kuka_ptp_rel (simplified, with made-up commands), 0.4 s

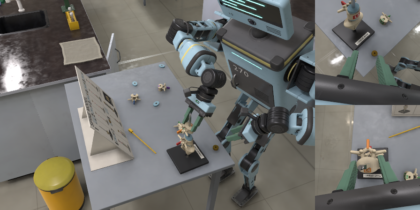R joints 137 -1 -101 82 -97 79 87, 560 74 206, 50 -2 -87, -4 -100 0, 42. L joints 122 72 -92 125 -72 53 -21, 448 199 179, 23 -63 -74, -94 -34 -1, 38. Torso joints 419. Base. Camera 1137 655 1057, -44 -60 -67, -80 61 -2

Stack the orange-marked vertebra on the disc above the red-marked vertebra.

R: PTP_REL {A1 -2.44, A2 -0.29, A3 -1.86, A4 1.01, A5 -2.52, A6 -1.81, A7 2.17}
R: GRIP(33.3)
